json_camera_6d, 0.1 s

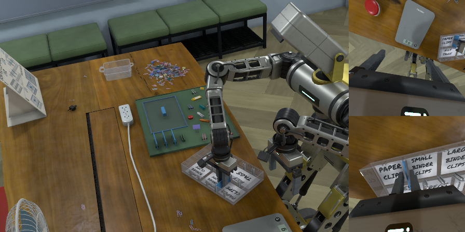R 183 247 1717, 10 81 58, -68 -36 64, 16. L 325 185 1348, 10 81 57, -37 -50 78, 110. Base. Camera 1238, -10 -81 -57
{"right": {"position": [0.183, 0.247, 1.717], "rotation": [-0.726, 0.457, -0.514, -0.680, -0.364, 0.636], "gripper": 0.016}, "left": {"position": [0.325, 0.185, 1.348], "rotation": [-0.922, 0.295, -0.250, -0.372, -0.503, 0.780], "gripper": 0.110}, "base": [0.000, 0.000, 0.000]}

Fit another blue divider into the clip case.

{"right": {"position": [0.182, 0.234, 1.709], "rotation": [-0.726, 0.456, -0.515, -0.680, -0.365, 0.636], "gripper": 0.016}, "left": {"position": [0.325, 0.185, 1.348], "rotation": [-0.922, 0.295, -0.250, -0.372, -0.503, 0.780], "gripper": 0.110}, "base": [0.000, 0.000, 0.000]}
